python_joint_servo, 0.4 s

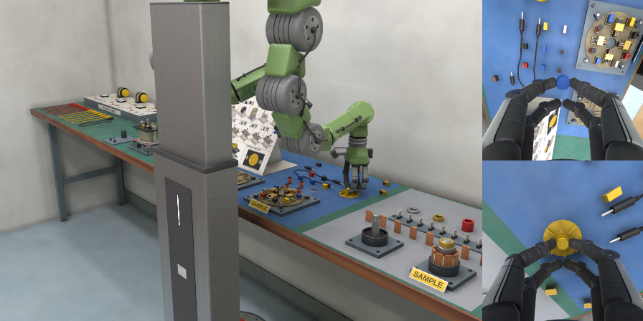R joints -8 -18 41 76 138 123 86, 431 -145 24, 0 1 -100, 51 86 0, 16, tips 19 -15 146, 18 16 146, -18 9 144, -18 -8 144. L joints -27 -54 85 82 61 -149 95, 328 70 175, 0 0 -100, -99 -12 0, 17, tips 19 17 146, 18 -16 146, -18 -9 144, -18 8 144. Torso joints 758. Base. Camera -872 -1165 641, 59 75 -30, 78 -63 -2
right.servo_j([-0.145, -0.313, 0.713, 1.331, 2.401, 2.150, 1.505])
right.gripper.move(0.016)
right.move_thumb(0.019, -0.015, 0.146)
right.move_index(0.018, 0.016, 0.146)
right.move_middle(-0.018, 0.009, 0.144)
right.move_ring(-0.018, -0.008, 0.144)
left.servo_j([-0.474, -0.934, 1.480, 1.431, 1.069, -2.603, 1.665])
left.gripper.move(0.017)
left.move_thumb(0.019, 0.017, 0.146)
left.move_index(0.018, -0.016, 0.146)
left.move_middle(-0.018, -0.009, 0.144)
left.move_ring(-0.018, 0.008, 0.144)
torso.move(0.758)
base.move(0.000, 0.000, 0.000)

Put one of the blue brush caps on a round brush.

right.servo_j([-0.108, -0.362, 0.868, 1.402, 2.194, 2.458, 1.307])
right.gripper.move(0.001)
right.move_thumb(0.019, -0.010, 0.144)
right.move_index(0.018, 0.009, 0.143)
right.move_middle(-0.018, 0.008, 0.144)
left.servo_j([-0.511, -0.950, 1.511, 1.415, 1.070, -2.602, 1.989])
left.gripper.move(0.002)
left.move_thumb(0.019, 0.012, 0.145)
left.move_index(0.018, -0.009, 0.143)
left.move_ring(-0.018, 0.009, 0.144)
torso.move(0.755)
